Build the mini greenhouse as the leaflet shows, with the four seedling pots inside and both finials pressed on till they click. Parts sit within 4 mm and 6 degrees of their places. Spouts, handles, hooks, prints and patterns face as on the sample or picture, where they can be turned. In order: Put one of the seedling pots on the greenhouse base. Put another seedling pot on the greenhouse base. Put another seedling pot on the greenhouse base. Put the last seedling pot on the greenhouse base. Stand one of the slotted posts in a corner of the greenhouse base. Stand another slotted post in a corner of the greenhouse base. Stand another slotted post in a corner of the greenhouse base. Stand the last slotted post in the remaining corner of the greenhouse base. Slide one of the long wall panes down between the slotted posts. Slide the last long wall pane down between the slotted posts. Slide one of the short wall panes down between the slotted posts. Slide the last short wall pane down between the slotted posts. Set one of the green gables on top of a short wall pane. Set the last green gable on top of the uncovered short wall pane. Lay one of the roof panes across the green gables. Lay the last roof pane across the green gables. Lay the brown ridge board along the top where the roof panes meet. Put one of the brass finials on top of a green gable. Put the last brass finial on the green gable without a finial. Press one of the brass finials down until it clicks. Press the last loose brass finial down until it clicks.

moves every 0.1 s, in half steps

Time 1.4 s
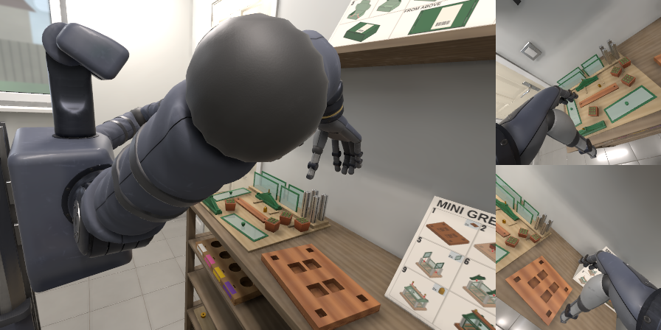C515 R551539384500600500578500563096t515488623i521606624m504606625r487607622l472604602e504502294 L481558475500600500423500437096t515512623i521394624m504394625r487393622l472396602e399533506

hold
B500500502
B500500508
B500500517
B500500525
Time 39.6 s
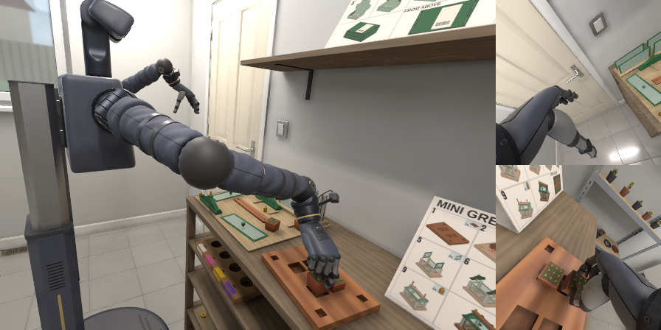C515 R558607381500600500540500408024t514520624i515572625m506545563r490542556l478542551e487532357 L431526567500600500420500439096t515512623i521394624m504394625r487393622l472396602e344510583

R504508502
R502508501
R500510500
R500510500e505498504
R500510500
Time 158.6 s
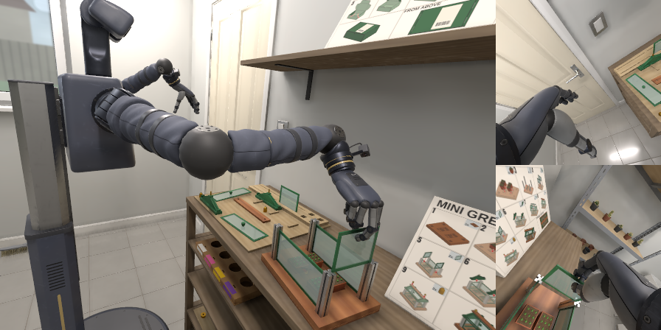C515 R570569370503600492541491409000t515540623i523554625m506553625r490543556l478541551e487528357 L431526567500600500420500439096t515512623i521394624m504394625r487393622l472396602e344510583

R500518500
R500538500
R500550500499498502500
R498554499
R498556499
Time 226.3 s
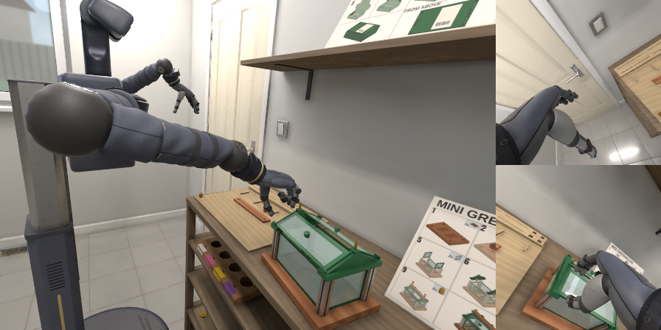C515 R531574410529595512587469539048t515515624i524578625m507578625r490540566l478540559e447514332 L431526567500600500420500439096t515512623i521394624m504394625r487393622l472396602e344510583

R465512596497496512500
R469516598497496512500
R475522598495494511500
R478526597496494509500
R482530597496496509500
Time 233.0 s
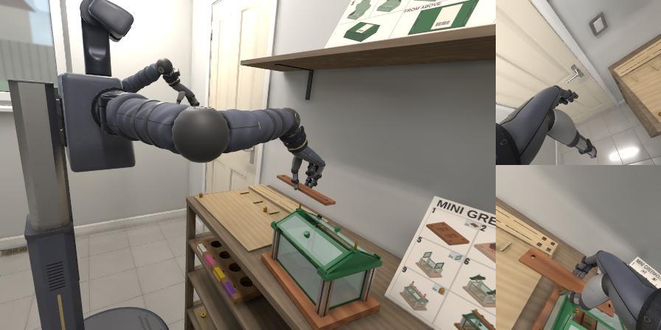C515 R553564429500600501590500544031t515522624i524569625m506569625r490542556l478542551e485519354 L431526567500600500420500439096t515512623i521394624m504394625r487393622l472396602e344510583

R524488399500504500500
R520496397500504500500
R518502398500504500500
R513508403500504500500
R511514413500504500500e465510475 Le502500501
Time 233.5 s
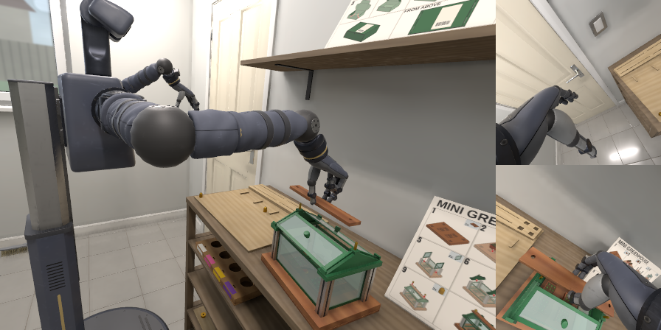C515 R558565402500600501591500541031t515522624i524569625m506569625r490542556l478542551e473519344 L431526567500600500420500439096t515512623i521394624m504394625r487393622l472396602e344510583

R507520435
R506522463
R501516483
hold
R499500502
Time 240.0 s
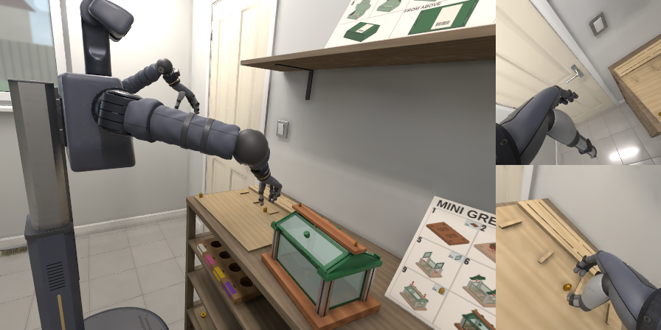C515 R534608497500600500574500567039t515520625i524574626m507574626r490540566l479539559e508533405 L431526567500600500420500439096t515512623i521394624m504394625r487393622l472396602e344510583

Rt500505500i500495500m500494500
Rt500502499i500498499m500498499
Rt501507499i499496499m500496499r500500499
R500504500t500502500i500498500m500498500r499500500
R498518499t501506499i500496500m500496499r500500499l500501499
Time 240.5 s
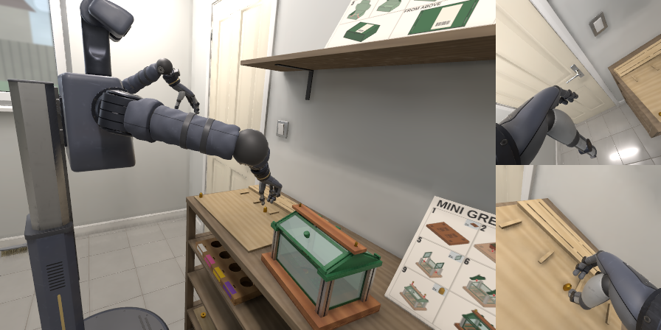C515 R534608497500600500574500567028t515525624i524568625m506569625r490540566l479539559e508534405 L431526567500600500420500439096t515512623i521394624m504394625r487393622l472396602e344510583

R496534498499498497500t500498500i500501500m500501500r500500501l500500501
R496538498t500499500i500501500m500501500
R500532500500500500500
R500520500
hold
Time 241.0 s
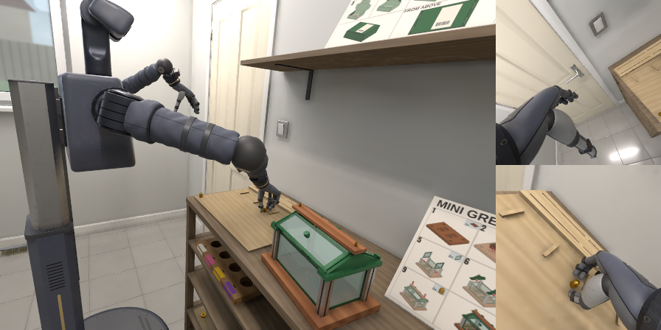C515 R533617497500600500574500568028t515525624i524568625m507568625r490540566l478539560e507538406 L431526567500600500420500439096t515512623i521394624m504394625r487393622l472396602e344510583

hold
hold
Rt500504500i500496500m500495500
hold
Rt500504500i500495500
Rt500504500i500495500m500495500
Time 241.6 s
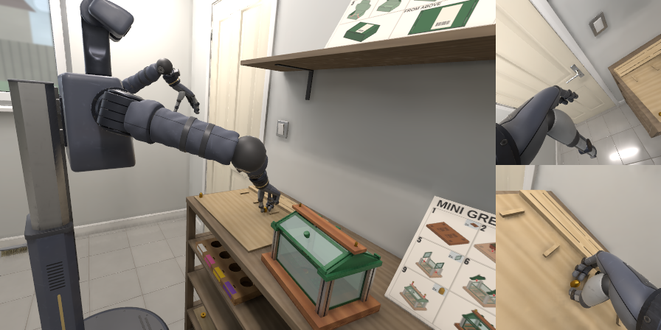C515 R533617497500600500574500567020t515529624i524564625m506564625r490540566l478539560e507538406 L431526567500600500420500439096t515512623i521394624m504394625r487393622l472396602e344510583

Ri500495500m500495500
Rt500503500i500495500m500495500
Rt500503500i500495500m500495500
Rt500504500i500495500m500495500
Rt499499500i500495500m499500500
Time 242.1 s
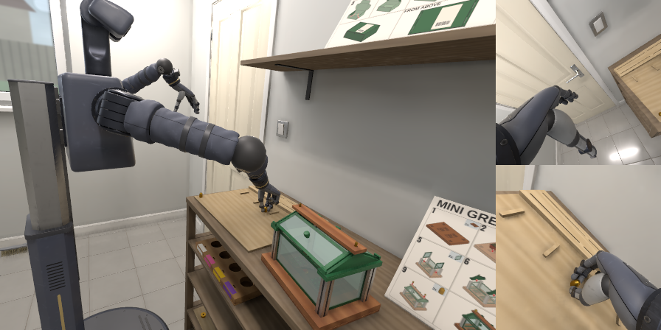C515 R533617497500600500574500567011t516532625i524557626m507558626r490540566l478539560e507538406 L431526567500600500420500439096t515512623i521394624m504394625r487393622l472396602e344510583

Rt500501500i500499500m500499500
Rt500508498i499497499m500496498r500500499l500501499
Rt502516496i498495498m500493497r500500497l501500497
Rt501514496
Rt501514496i499494498m499493497r500500497l501501497
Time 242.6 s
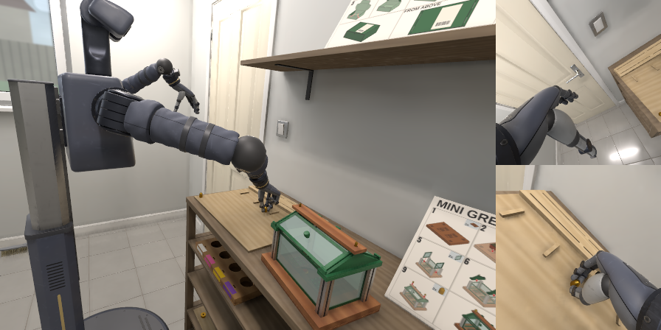C515 R533617497500600500574500567008t515533624i524556626m507557625r490540565l479539558e507538406 L431526567500600500420500439096t515512623i521394624m504394625r487393622l472396602e344510583

Rt501513496r500500497l501501497
Rr500500497
Rr500500497l500500498
R502490496
R502474490r500500497l500500498
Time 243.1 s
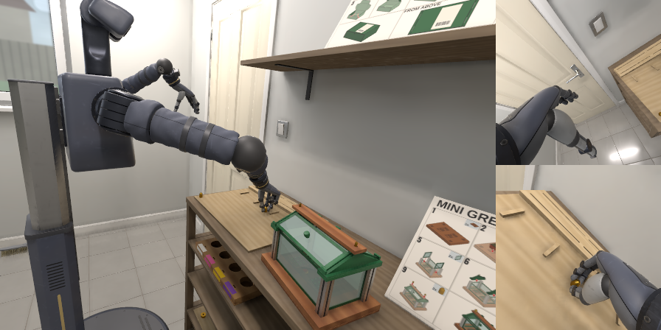C515 R533616497500600500574500568008t515534624i524556626m506557625r490540560l479540554e507538406 L431526567500600500420500439096t515512623i521394624m504394625r487393622l472396602e344510583

R508458473
R515446448e500462447
R520438428500502500500i498493497r499501498l500501499e494456427
R522438418t501513496m500493497l500501499e486460419
R524440414e479464416
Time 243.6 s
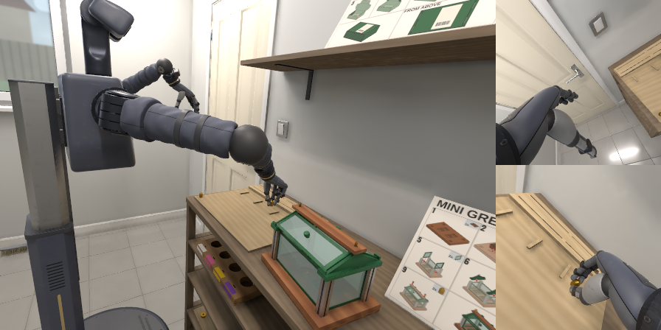C515 R537604484501600500574500567008t515534624i524556625m506557625r490541557l479540552e505528390 L431526567500600500420500439096t515512623i521394624m504394625r487393622l472396602e344510583

R525440412t501515495m500492497r500501499l500501499e474464418
R525440412500502500500t501513496m500493497
R525440412i499494498r500502499
R525440412
R526440413
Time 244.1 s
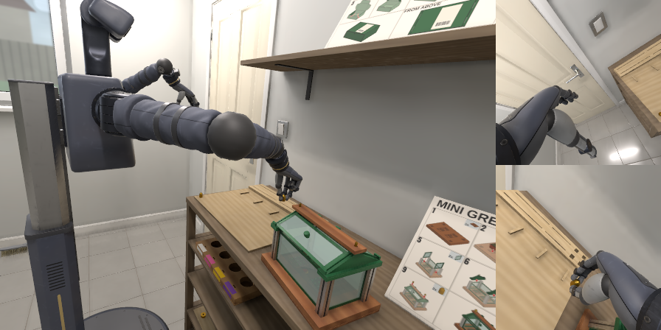C515 R544585458501600500575499566008t516534624i524556625m507557626r490543556l478542551e496521368 L431526567500600500420500439096t515512623i521394624m504394625r487393622l472396602e344510583

R525444410499502502500
R525444410
R525446410
R526450409
R527452407500502500500
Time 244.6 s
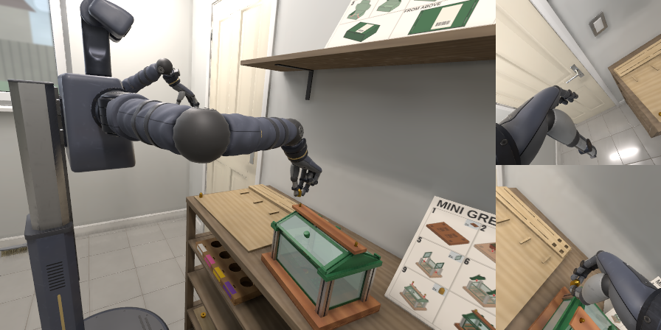C515 R552570433501600500576500565008t516534624i524556625m507557626r490543556l478542551e484519353 L431526567500600500420500439096t515512623i521394624m504394625r487393622l472396602e344510583

R528456405
R529460403498502499500
R528462401
R528468399
R528476399500502500500
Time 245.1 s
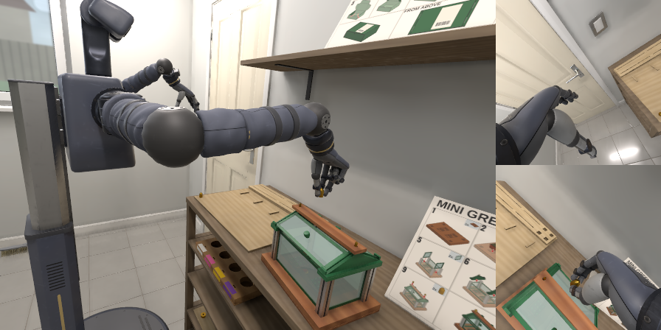C515 R559559405501600500577500564008t516534624i524556625m507557626r490543556l478542551e475520346 L431526567500600500420500439096t515512623i521394624m504394625r487393622l472396602e344510583

R528482399
R529490397
R530498400
R529510403500502500500
R522518422t501515495i498493497m499492496
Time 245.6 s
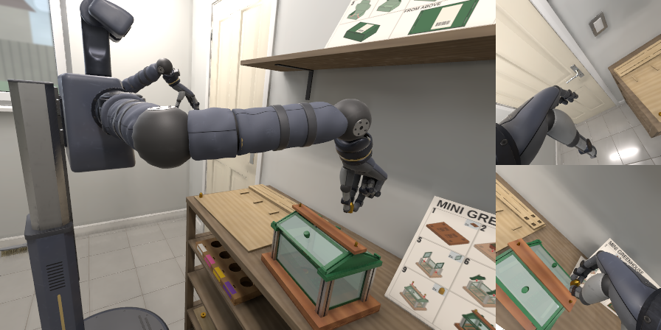C515 R567557380501600500577499563008t516534624i524556625m507557626r490543556l478542551e473520344 L431526567500600500420500439096t515512623i521394624m504394625r487393622l472396602e344510583

R514526449t501517494i498492497m499491496
R507522475t501515495m499492496
R503510493t501512496i499494498m500493497
R500500500498502499500
hold
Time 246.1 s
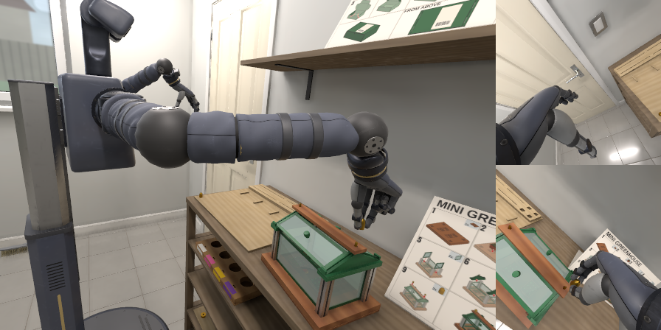C515 R570562370501600500578499562007t516534624i524556625m506556626r490543556l478542551e474520345 L431526567500600500420500439096t515512623i521394624m504394625r487393622l472396602e344510583

hold
R500502500
R500508500
R500510500
R499510502
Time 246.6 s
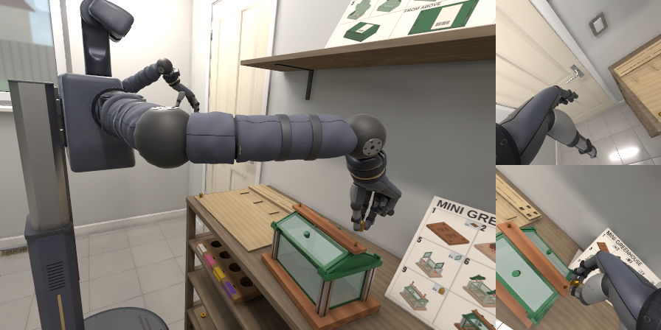C515 R570563370501600500578500562008t516534624i524556625m506557626r490543556l478542551e474520345 L431526567500600500420500439096t515512623i521394624m504394625r487393622l472396602e344510583

R499510502
R498512499
R498512499
R500510500
R500510500
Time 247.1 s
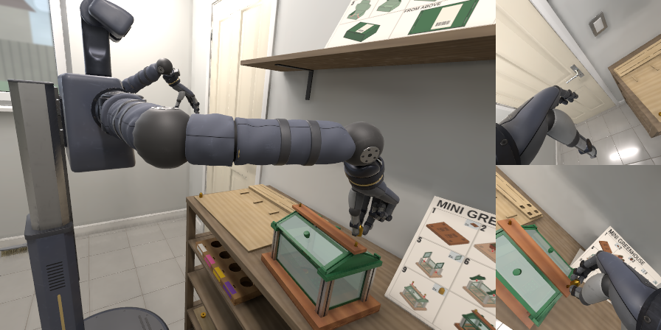C515 R569566370501600500578500562008t516534624i524556625m506557626r490543556l478542551e473520344 L431526567500600500420500439096t515512623i521394624m504394625r487393622l472396602e344510583

R500512500
R498512499
R498510499
R499510502
R499510502
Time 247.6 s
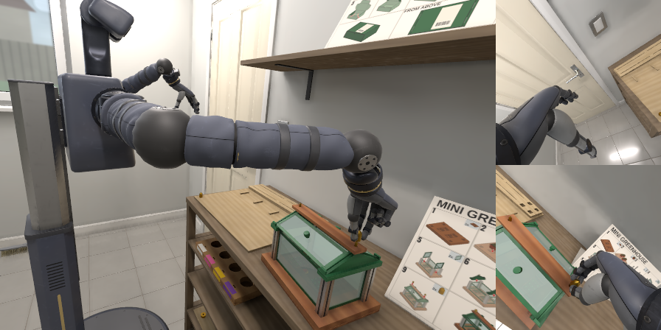C515 R569569370501600500578500562008t516534624i524556625m506557626r490543556l478542551e473520344 L431526567500600500420500439096t515512623i521394624m504394625r487393622l472396602e344510583

R500510500
R498510499
R500512500
R500512500
R500508500
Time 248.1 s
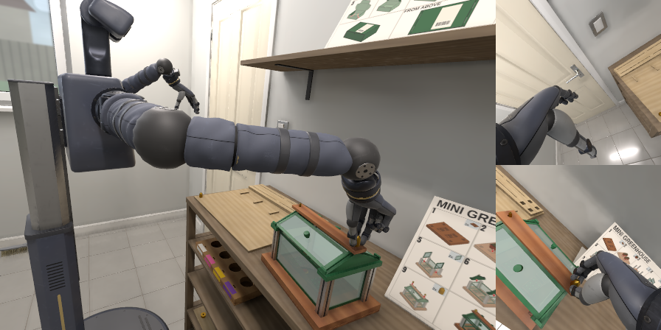C515 R569573370501600500578499562007t516534624i524556625m506556625r490543556l478542551e473520344 L431526567500600500420500439096t515512623i521394624m504394625r487393622l472396602e344510583

Rt500513496
Rt500515495i498493497m499492496
R500500500t500518494i498492497m499491496
hold
hold
hold
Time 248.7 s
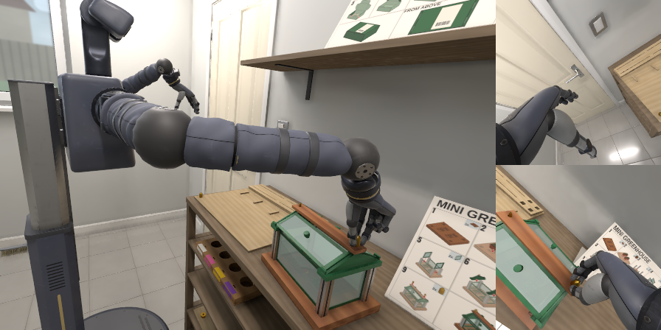C515 R569573370501600500578499562007t516534624i524555625m506556625r490543556l478542551e473520344 L431526567500600500420500439096t515512623i521394624m504394625r487393622l472396602e344510583

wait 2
Rt500510498i499496499m500495498
Rt500501500i500499500m500499500
Rt500499500i500501500m500501500
Rt500498500i500503500m500503500
Rt500497499i500504499m500504499
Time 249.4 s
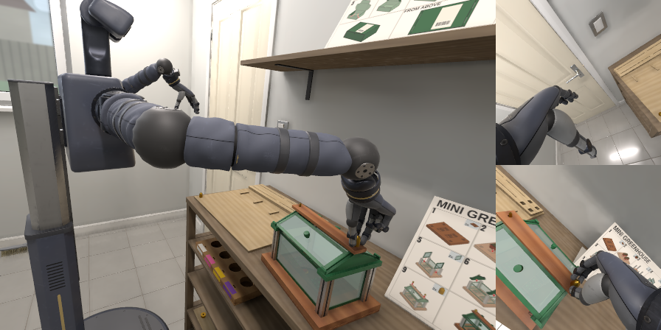C515 R569572370501600500578499562010t516532625i524557626m506557626r490543556l478542551e473520344 L431526567500600500420500439096t515512623i521394624m504394625r487393622l472396602e344510583

Rt500493500i500509500m500509500r500499502l500499501
Rt500492500i500510500m500510500r500500504l500499504
R500500500t500496500m500507500r500499503l500499503
Rr500498506l501499505
Rr500498505l500500503
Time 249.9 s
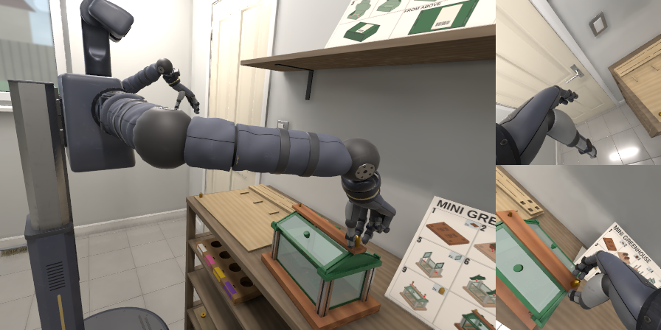C515 R569573370501600500578500562028t515525624i524568625m506568625r490542559l478541554e473520344 L431526567500600500420500439096t515512623i521394624m504394625r487393622l472396602e344510583

R500490500i499500500r500499505l500500503
R500470500r500500502l500500502
R495454506r500500502
R485444519500498500500
R471450540l501500501
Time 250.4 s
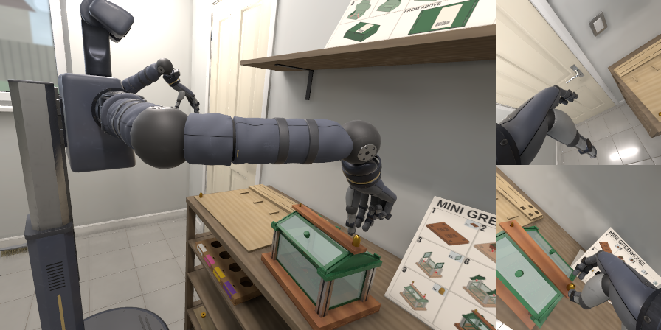C515 R569566371501600500578499562028t516525624i523568625m506568625r490540565l478540558e472520344 L431526567500600500420500439096t515512623i521394624m504394625r487393622l472396602e344510583

R454468563
R442488579500498500500l500499501
R440506585l500499501
R439518586501498503500
R439524586502496501500
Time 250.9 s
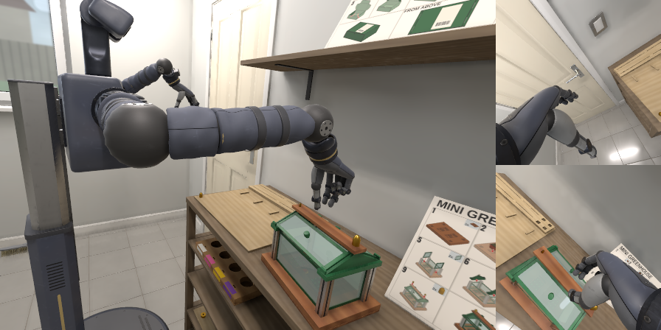C515 R553562393501600499577500564028t516525624i523568625m506568625r490540566l478539560e465519339 L431526567500600500420500439096t515512623i521394624m504394625r487393622l472396602e344510583

R440526585e492502494
R439526586502498501500e501504498
R439524586501498503500e507502503
R440524585e515500507
R438526584500498500500
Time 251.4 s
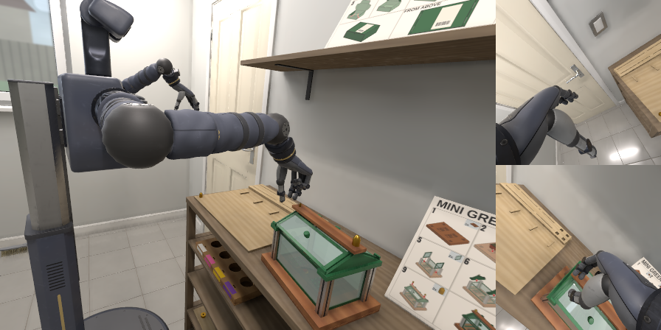C515 R538568414501600500576500565028t516525624i523568625m506568625r490540566l478539560e466519340 L431526567500600500420500439096t515512623i521394624m504394625r487393622l472396602e344510583

R439524586500496500500
R439526586
R440526585
R440526585502498501500
R440524585
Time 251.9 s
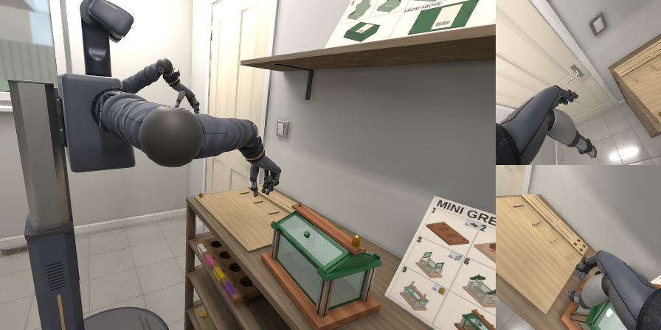C515 R519576440501600500574500567028t516526624i523568625m506568625r490540566l478539560e477520347 L431526567500600500420500439096t515512623i521394624m504394625r487393622l472396602e344510583

R440524585500498500500
R440524585499498502500
R439526586499498502500e571516576
R439526586500498500500e570514589
R440524585500498500500
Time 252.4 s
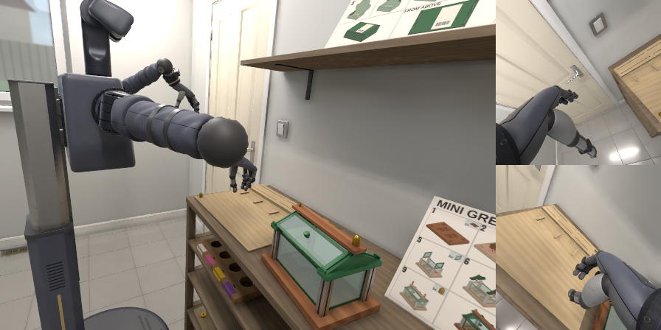C515 R502583464500600500573500569028t516526624i523568625m506568625r490540566l478539560e495524367 L431526567500600500420500439096t515512623i521394624m504394625r487393622l472396602e344510583

R438524584500498500500
R437524586502498501500
R439524586502496501500
R440524585e525528623
R440524585500498500500
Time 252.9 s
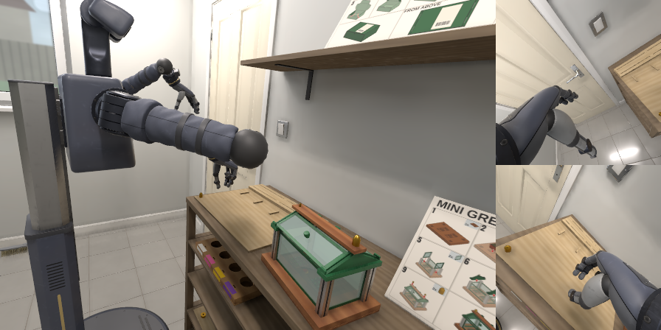C515 R487589485500600500571500570028t516526624i523568625m506568625r490540566l478539560e507533399 L431526567500600500420500439096t515512623i521394624m504394625r487393622l472396602e344510583

R440524585
R438526584500498500500
R438526584e483530615
R440526585500496500500e474524611
R441530581e468526600
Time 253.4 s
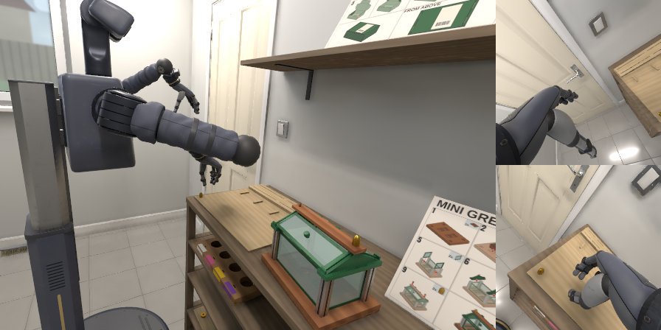C515 R468597511500600499569501572028t516526624i523568625m506568625r490540566l478539560e504542431 L431526567500600500420500439096t515512623i521394624m504394625r487393622l472396602e344510583

R446538574502498501500e462534584
R458544558e466532561
R475544530
R491532511
R497516503
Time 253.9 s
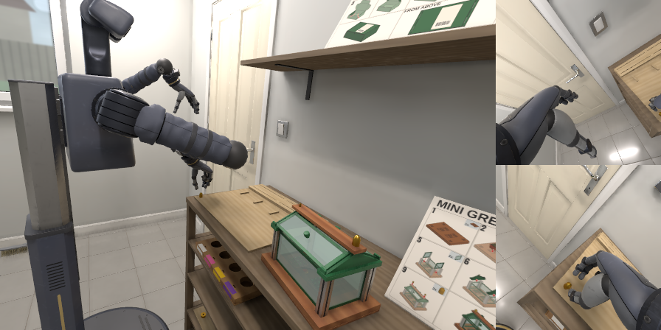C515 R459607524499600500569501573028t516526624i523568625m506568625r490540566l478539560e496549446 L431526567500600500420500439096t515512623i521394624m504394625r487393622l472396602e344510583

hold
hold
hold
R504518500
R508536501
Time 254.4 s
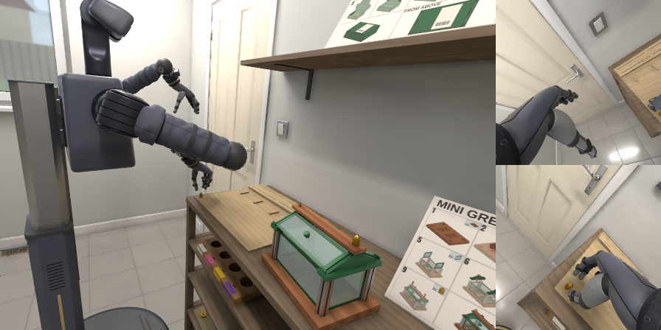C515 R459609524500600500569500573028t516526624i523568625m506568625r490540566l478539560e496550446 L431526567500600500420500439096t515512623i521394624m504394625r487393622l472396602e344510583

R506542501499500497500
R503536499
R498522499
hold
hold
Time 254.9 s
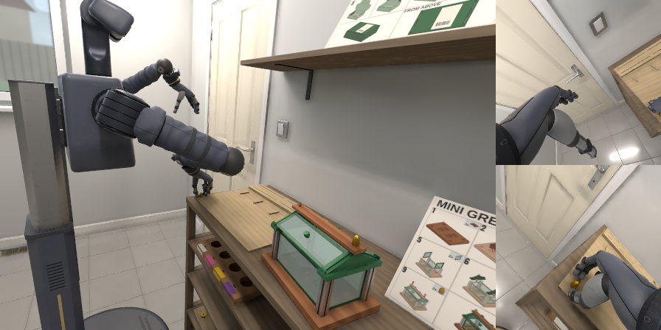C515 R459617524501600500569500573028t516526624i523568625m506568625r490540566l478539560e494554445 L431526567500600500420500439096t515512623i521394624m504394625r487393622l472396602e344510583

hold
Rt499505500i500495500m500495500
hold
Ri500495500m500495500
Rt500504500i500495500m500495500
Rt500504500i500495500m500495500
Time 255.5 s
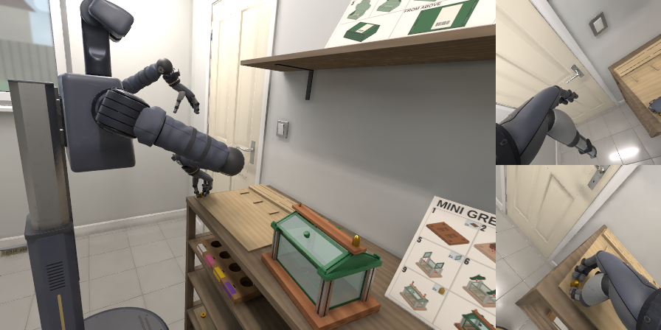C515 R459617524501600500569500573017t515531624i523562625m506563625r490540566l478539560e494554445 L431526567500600500420500439096t515512623i521394624m504394625r487393622l472396602e344510583

Rt500504500i500495500m500495500
Rt500504500i500495500m500495500
Rt500499500i500494500m500495500
Rt500504499i500498499m500498499
Rt501511496i499497498m500497497r500500498l501500498
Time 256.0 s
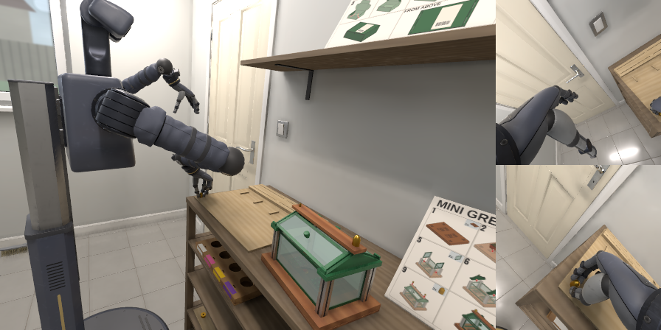C515 R459617524501600500569500573010t515532625i524556626m506557626r490540566l478539560e494554445 L431526567500600500420500439096t515512623i521394624m504394625r487393622l472396602e344510583

Rt502519493i499495497m500495496r500500497
Rt502518493i499493497m500493496l501500497
Rt502516495i498492497r500500497l501500497
Rr500500497
Rt501514495l501500498
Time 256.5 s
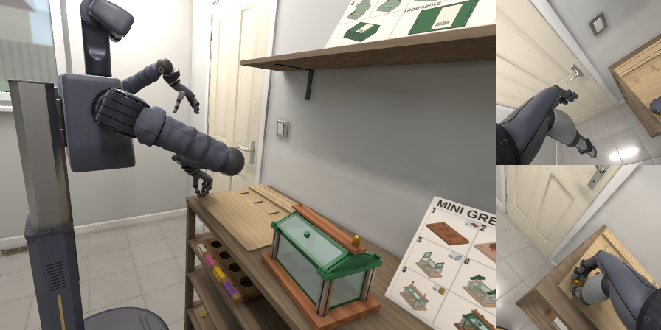C515 R459617524501600500569500573007t515535624i524558625m506558625r490540562l479539556e494554445 L431526567500600500420500439096t515512623i521394624m504394625r487393622l472396602e344510583

Rt501515495r500500497l500500498
hold
R503492497r500501497l500500498
R508476493e511482494
R520464476500498500500e524470476
